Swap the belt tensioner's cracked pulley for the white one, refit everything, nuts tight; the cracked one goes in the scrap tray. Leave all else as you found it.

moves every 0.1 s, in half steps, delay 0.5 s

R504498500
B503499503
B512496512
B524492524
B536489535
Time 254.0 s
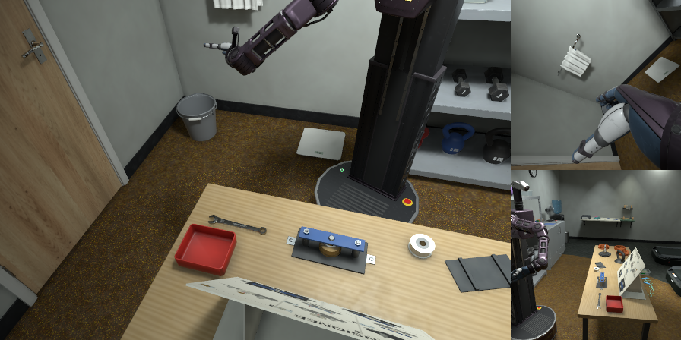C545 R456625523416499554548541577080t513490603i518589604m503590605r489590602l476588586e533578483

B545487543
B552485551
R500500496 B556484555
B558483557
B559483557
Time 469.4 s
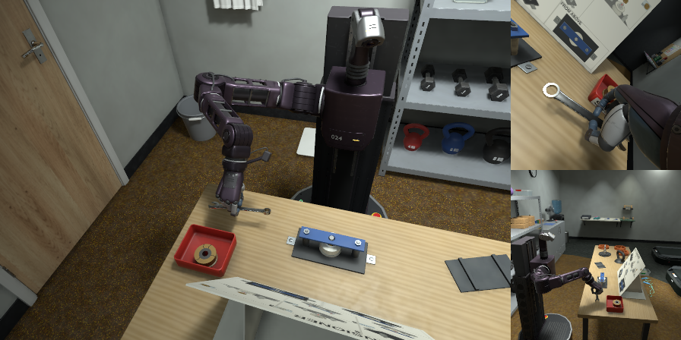C545 R471685394500600501470500405003t515527591i516548591m505538553r491536547l481535543e451640478

hold
Rt501505498i500494497
hold
hold
R502498501
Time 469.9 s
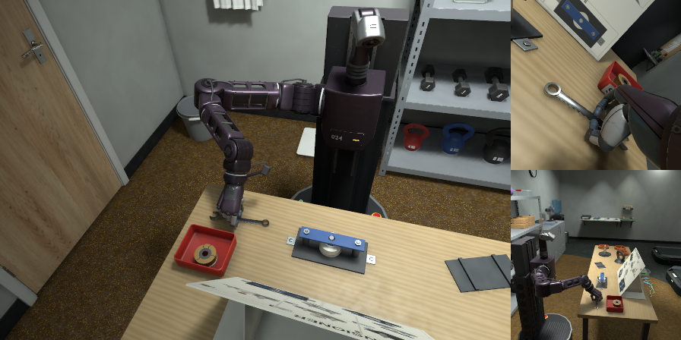C545 R471694394500600500468500405003t515528590i515549593m505538553r491536547l481535543e451644478

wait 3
R501500498t501503499i501496498
Rt500501500i500499500
Rt500498500i500502500
R502500501t500496501i500504500
Rt500492500i499510499m500500501r500499501l500500501
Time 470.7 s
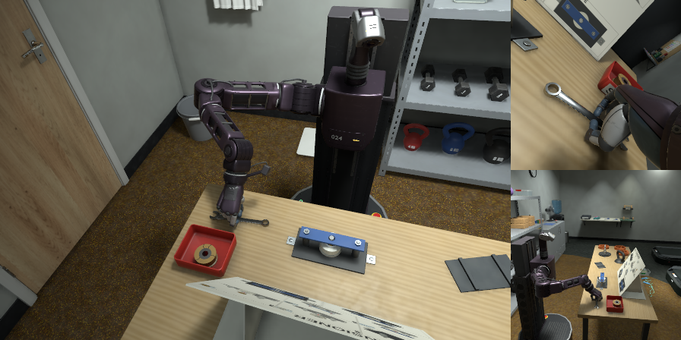C545 R471694394500600500468500405003t515528590i515549593m505538553r491536547l481535543e451643478

Rt499486501i498517499m500499505r500499504l501498502
Rt499489500i498513499m500498506r500499503l500499503
Ri499507499m500499506r500499506l501498504
Rt499498500m500500505l500500505
hold
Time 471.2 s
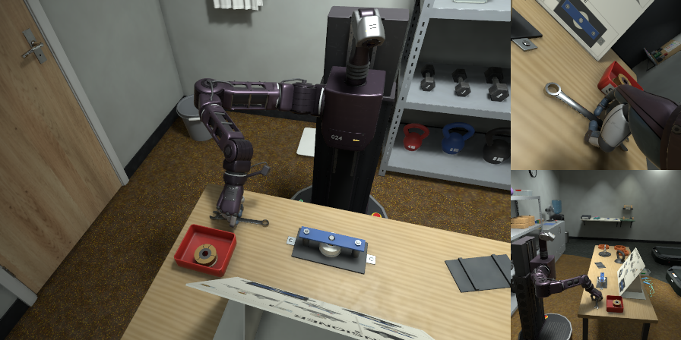C545 R470694394500600500468500405009t515524590i515553593m505538553r491536547l481535543e451644478

R503494499r500500502
R503482499
R502462504499502497500
R503436511494504487500
R504420521490506475500
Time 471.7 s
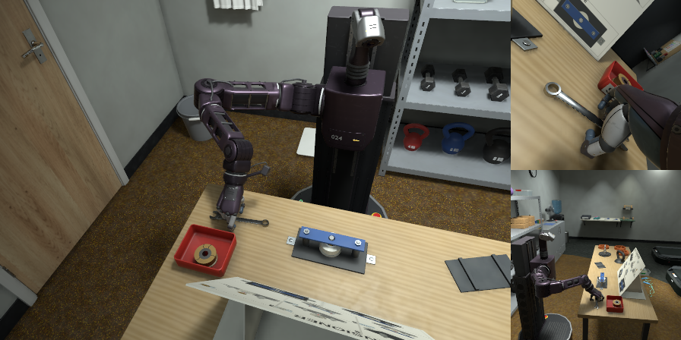C545 R470694394500600500468500405025t513513591i513566591m505536561r492534554l482533549e451644478

R508420537485508463500
R511428551482510456500
R515436563481512451500
R517444569481512451500
R518450570482512454500
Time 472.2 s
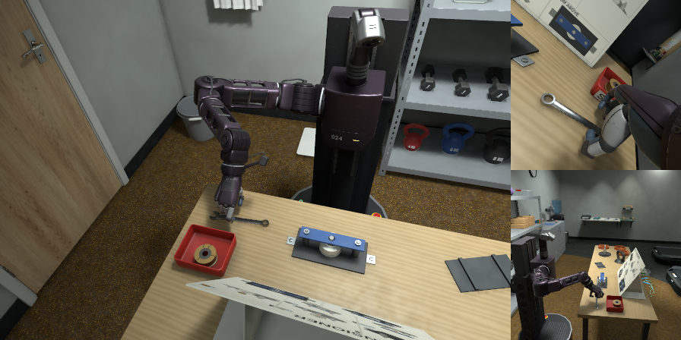C545 R471682396510599496466499406025t513513591i513566591m505537562r492534555l482533549e450642483

R518454563484510462500
R514462546490506475500
R511472528495502485500
hold
R503496502499500497500
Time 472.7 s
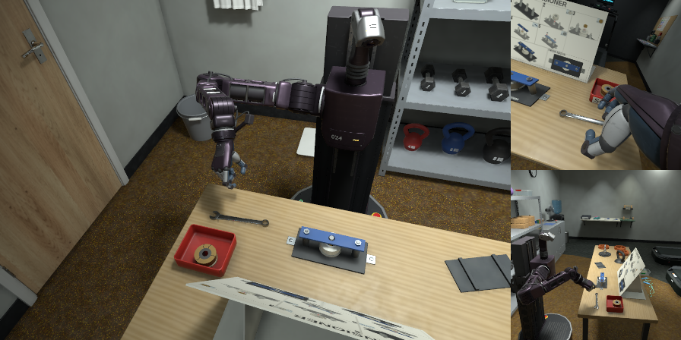C545 R476665411547585476455499410025t513513591i513566591m505537562r492534555l482533549e449653504

hold
hold
hold
hold
hold
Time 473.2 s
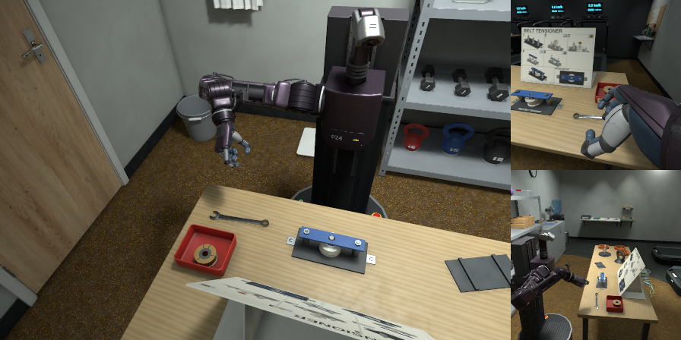C545 R478659418557577469453500412025t513513591i513566591m505537562r492534555l482533549e450657510

hold
R502500497
hold
hold
hold
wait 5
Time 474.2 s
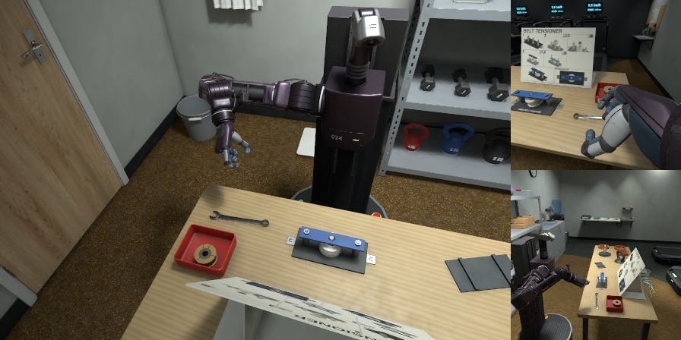C545 R478659417557577470453500412025t513513591i513566591m505537562r492534555l482533549e450657510

hold
hold
hold
hold
hold
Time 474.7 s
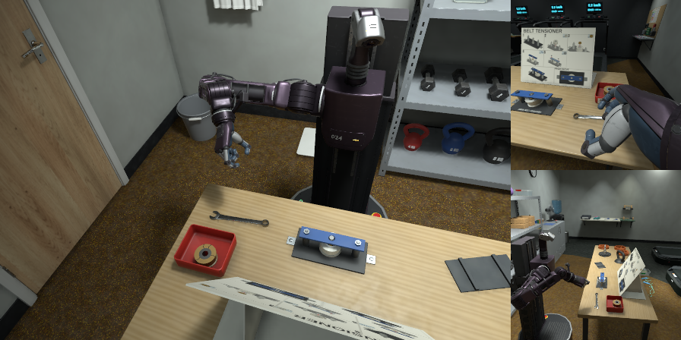C545 R478659417557577470453500412025t513513591i513566591m505537562r492534555l482533549e450657510

done
